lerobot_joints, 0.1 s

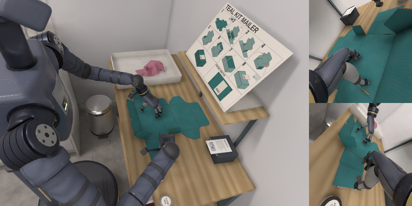R joints 31 35 -44 95 70 -62 -46, 502 -105 63, 11 5 -99, 20 98 7, 29, tips 16 17 107, 16 77 107, 6 44 74, -10 40 66, -21 39 60. L joints 18 33 -32 96 48 -58 -12, 511 163 16, -3 -5 -100, -77 64 -1, 81, tips 15 3 124, 21 -92 126, 4 -94 123, -12 -95 122, -28 -94 107. Torso joints 783. Base. Camera 258 -550 920, 24 64 -73, 96 -27 9
{"right_j1.pos": 31.5, "right_j2.pos": 34.6, "right_j3.pos": -44.2, "right_j4.pos": 95.2, "right_j5.pos": 69.8, "right_j6.pos": -61.8, "right_j7.pos": -46.5, "right_grip.pos": 30, "right_thumb_x.pos": 15.5, "right_thumb_y.pos": 16.7, "right_thumb_z.pos": 106.6, "right_index_x.pos": 16.0, "right_index_y.pos": 77.1, "right_index_z.pos": 107.3, "right_middle_x.pos": 6.4, "right_middle_y.pos": 43.6, "right_middle_z.pos": 73.9, "right_ring_x.pos": -9.8, "right_ring_y.pos": 40.4, "right_ring_z.pos": 66.1, "right_little_x.pos": -21.4, "right_little_y.pos": 39.2, "right_little_z.pos": 60.0, "left_j1.pos": 18.2, "left_j2.pos": 33.0, "left_j3.pos": -31.8, "left_j4.pos": 95.8, "left_j5.pos": 47.7, "left_j6.pos": -58.2, "left_j7.pos": -11.7, "left_grip.pos": 85, "left_thumb_x.pos": 15.2, "left_thumb_y.pos": 3.0, "left_thumb_z.pos": 124.4, "left_index_x.pos": 21.0, "left_index_y.pos": -91.9, "left_index_z.pos": 125.6, "left_middle_x.pos": 3.8, "left_middle_y.pos": -94.4, "left_middle_z.pos": 123.5, "left_ring_x.pos": -12.5, "left_ring_y.pos": -94.8, "left_ring_z.pos": 121.6, "left_little_x.pos": -27.6, "left_little_y.pos": -94.2, "left_little_z.pos": 107.3, "t1.pos": 782.5, "forward.pos": 0.0, "left.pos": 0.0, "turn_left.pos": 0.0}

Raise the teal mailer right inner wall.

{"right_j1.pos": 28.2, "right_j2.pos": 35.8, "right_j3.pos": -42.9, "right_j4.pos": 90.3, "right_j5.pos": 72.3, "right_j6.pos": -56.2, "right_j7.pos": -55.7, "right_grip.pos": 30, "right_thumb_x.pos": 15.6, "right_thumb_y.pos": 16.5, "right_thumb_z.pos": 106.4, "right_index_x.pos": 15.6, "right_index_y.pos": 77.6, "right_index_z.pos": 107.2, "right_middle_x.pos": 6.4, "right_middle_y.pos": 43.6, "right_middle_z.pos": 73.6, "right_ring_x.pos": -9.8, "right_ring_y.pos": 40.4, "right_ring_z.pos": 66.2, "right_little_x.pos": -21.2, "right_little_y.pos": 39.2, "right_little_z.pos": 60.0, "left_j1.pos": 17.9, "left_j2.pos": 32.4, "left_j3.pos": -32.5, "left_j4.pos": 92.7, "left_j5.pos": 48.7, "left_j6.pos": -57.3, "left_j7.pos": -13.5, "left_grip.pos": 68, "left_thumb_x.pos": 15.2, "left_thumb_y.pos": -4.0, "left_thumb_z.pos": 125.4, "left_index_x.pos": 21.0, "left_index_y.pos": -90.9, "left_index_z.pos": 125.6, "left_middle_x.pos": 4.3, "left_middle_y.pos": -93.1, "left_middle_z.pos": 125.6, "left_ring_x.pos": -12.5, "left_ring_y.pos": -94.7, "left_ring_z.pos": 121.6, "left_little_x.pos": -27.9, "left_little_y.pos": -95.8, "left_little_z.pos": 107.1, "t1.pos": 781.3, "forward.pos": 0.0, "left.pos": 0.0, "turn_left.pos": 0.0}
